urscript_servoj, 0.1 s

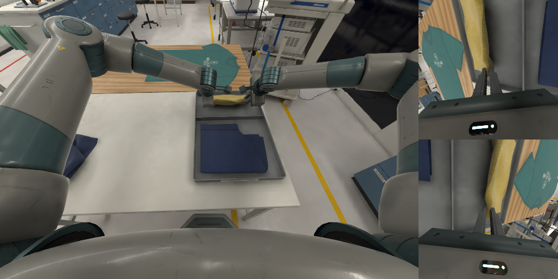R joints 98 39 -114 104 -126 54 -12, 743 -204 887, 58 7 -82, 82 3 58, 12. L joints 99 13 -116 95 -122 62 7, 735 1 889, 57 -3 -82, -82 -2 -57, 9. Torso joints 669. Base. Head 0 54. Camera 129 -1 1383, 58 0 -82, 0 -100 0
servoj([1.7051, 0.6872, -1.9965, 1.8182, -2.1930, 0.9491, -0.2034]) # right
rq_move(232) # right
servoj([1.7352, 0.2232, -2.0272, 1.6658, -2.1244, 1.0834, 0.1298]) # left
rq_move(238) # left
set_torso([0.669])
set_base([0.000, 0.000, 0.0000])
set_head([-0.0003, 0.9509])

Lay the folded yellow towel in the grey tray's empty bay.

servoj([1.7132, 0.6660, -2.0057, 1.7636, -2.0164, 0.9494, -0.3124]) # right
rq_move(238) # right
servoj([1.7196, 0.2233, -2.0078, 1.6133, -1.9755, 1.0635, 0.0177]) # left
rq_move(242) # left
set_base([0.000, 0.000, -0.0005])
